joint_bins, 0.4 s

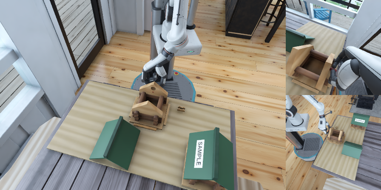R joints 12 7 130 -55 46 129, 506 -185 106, 38 10 -92, -37 -90 -24, 0, tips 24 52 155, 26 80 157, 10 63 93, -14 59 83, -30 58 75. Torso joints 473. Base. Camera 1177 -322 872, -63 7 -77, 10 99 0

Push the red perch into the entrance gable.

128 128 128 128 128 128 0 127 124 130 128 131 129 128 128 128 128 128 128 128 128 128 128 128 128 128
